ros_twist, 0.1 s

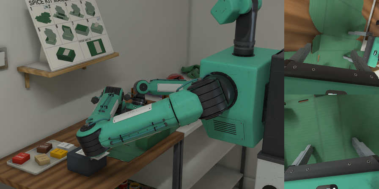R 620 -132 838, -1 41 -91, 100 3 0, 109. L 612 7 910, 27 -46 -85, 0 -88 48, 110. Base. Camera -469 1474 1652, 51 -80 -31, -84 -54 1

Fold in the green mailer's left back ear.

right_twist: {linear: {x: 0.001, y: -0.003, z: -0.001}, angular: {x: 0.00, y: 0.00, z: 0.00}}
right_gripper: {position: 0.110}
left_twist: {linear: {x: 0.003, y: -0.019, z: 0.010}, angular: {x: -0.06, y: -0.02, z: 0.02}}
left_gripper: {position: 0.110}
cmd_vel: {linear: {x: 0.000, y: 0.000}, angular: {z: 0.00}}
